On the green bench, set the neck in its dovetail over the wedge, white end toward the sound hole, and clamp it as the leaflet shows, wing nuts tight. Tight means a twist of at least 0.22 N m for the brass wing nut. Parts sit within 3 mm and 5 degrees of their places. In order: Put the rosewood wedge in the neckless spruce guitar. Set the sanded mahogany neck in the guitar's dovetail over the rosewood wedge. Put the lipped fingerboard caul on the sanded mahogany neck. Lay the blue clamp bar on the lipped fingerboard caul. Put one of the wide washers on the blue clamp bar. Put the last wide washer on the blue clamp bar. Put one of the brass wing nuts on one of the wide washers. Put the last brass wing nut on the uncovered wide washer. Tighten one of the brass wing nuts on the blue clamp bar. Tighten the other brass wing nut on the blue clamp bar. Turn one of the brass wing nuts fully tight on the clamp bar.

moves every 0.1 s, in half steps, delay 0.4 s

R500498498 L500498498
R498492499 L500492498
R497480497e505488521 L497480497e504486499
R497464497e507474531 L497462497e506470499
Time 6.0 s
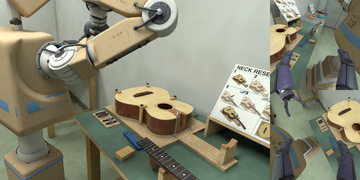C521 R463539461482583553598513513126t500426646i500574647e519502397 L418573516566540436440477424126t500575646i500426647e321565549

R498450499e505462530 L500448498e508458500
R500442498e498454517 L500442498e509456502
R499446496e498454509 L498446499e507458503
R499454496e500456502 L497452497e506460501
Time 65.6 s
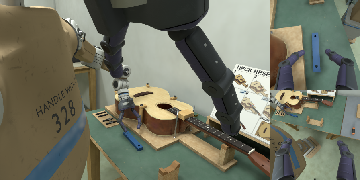C521 R510520305528583549575513435126t500426646i500574647e504485224 L503637478528581449412500452058t500537646i500463646e457549477

hold
hold
hold
hold
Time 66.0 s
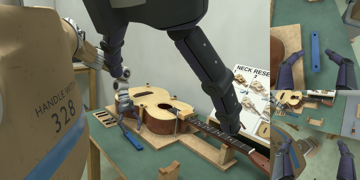C521 R510520305528583549575513435126t500426646i500574647e504485224 L503638478528582449412500452058t500537646i500463646e458548477

L497496495
hold
L497498495
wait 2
L505518485t500495500i500505500
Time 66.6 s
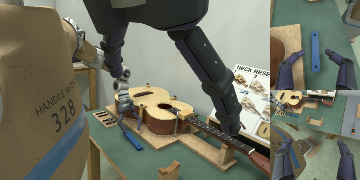C521 R510520305528583549575513435126t500426646i500574647e504485224 L503639478528582449413500452058t500537646i500463646e457548477

L511538475500498500500
L509544477t500495500
L502536489502498500500t500495500i500505500
L499524496t500496500i500505500
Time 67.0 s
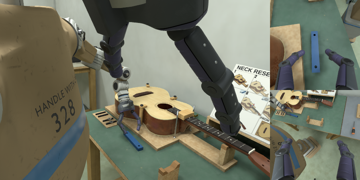C521 R510520305528583549575513435126t500426646i500574647e504485224 L503640477528582449413500452057t500537646i500463646e458550477

L498514499t500499500i500501500
Lt500494499i500510498
Lt500499500i500501500
Lt500494499i500509498
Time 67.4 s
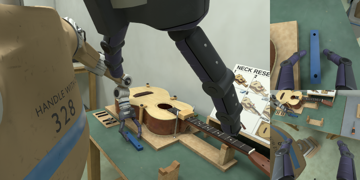C521 R510520305528583549575513435126t500426646i500574647e504485224 L505648474528582450413500450044t500530646i500469646e462555473

Lt500502501i500498501
Lt500496501i500503501
Li500502501
Lt500495500i500504500
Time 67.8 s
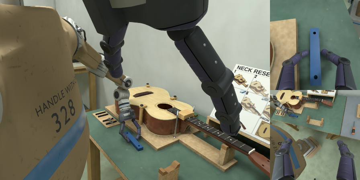C521 R510520305528583549575513435126t500426646i500574647e504485224 L505649474528582450413500450034t500526645i500475645e464555473

Lt500494500i500505500
Lt500494500i500505500
Lt500497500
Lt500494498i500507498
Lt500484493i500522491
